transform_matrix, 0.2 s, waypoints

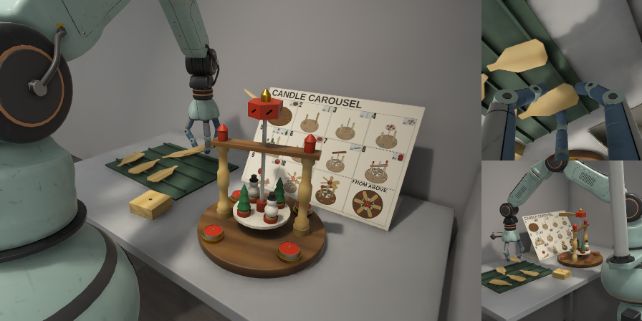R 533 178 59, 0 0 -100, 32 -95 0, 48, tips 0 -32 146, 27 15 146, -28 17 146. Base. Camera -150 -400 399, 77 50 -40, 55 -84 1
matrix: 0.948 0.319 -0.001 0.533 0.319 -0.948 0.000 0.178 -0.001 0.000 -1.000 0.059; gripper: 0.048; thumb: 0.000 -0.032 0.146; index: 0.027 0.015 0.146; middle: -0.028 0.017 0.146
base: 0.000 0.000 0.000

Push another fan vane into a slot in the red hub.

matrix: 0.948 0.319 0.002 0.532 0.319 -0.948 0.008 0.175 0.005 -0.007 -1.000 0.063; gripper: 0.033; thumb: 0.000 -0.029 0.145; index: 0.025 0.015 0.145; middle: -0.025 0.014 0.145
